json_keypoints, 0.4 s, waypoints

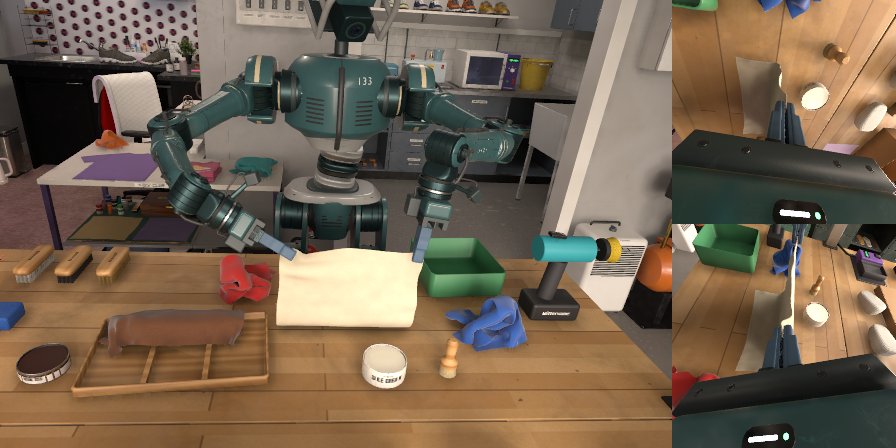R 585 -104 178, 0 84 -55, 90 24 37, 2. L 584 143 183, 12 -14 -98, 99 0 12, 2. Base. Camera 1352 -60 604, -90 5 -43, 3 100 6
{"right": {"points": [585.0, -204.5, 243.7, 575.2, -106.6, 174.2, 594.8, -101.3, 182.3]}, "left": {"points": [570.4, 160.0, 300.8, 595.2, 143.4, 184.0, 573.5, 143.5, 181.5]}, "base": [0.0, 0.0, 0.000]}

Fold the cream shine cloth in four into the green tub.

{"right": {"points": [613.7, -203.8, 217.1, 604.7, -106.9, 146.1, 622.7, -102.0, 153.4]}, "left": {"points": [601.9, 160.7, 272.8, 623.4, 144.0, 155.5, 603.5, 144.0, 153.6]}, "base": [0.0, -0.3, 0.000]}
